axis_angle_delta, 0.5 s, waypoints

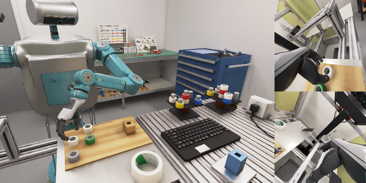R 518 -203 339, 0 0 -100, 100 0 0, 96, tips 15 -12 123, 21 106 124, 4 106 125. L 486 0 68, 0 0 -100, -70 71 0, 48, tips 15 -16 124, 24 -78 126, 6 -78 126. Camera 1064 21 453, -84 39 -38, 43 90 0

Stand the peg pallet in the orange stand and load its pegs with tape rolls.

right position: 0.0 0.0 0.0
left position: 0.0 0.0 -2.3; rotation: -0.52 -0.60 0.60 0.3; thumb: 0.0 0.0 0.0; middle: 0.0 0.0 0.0
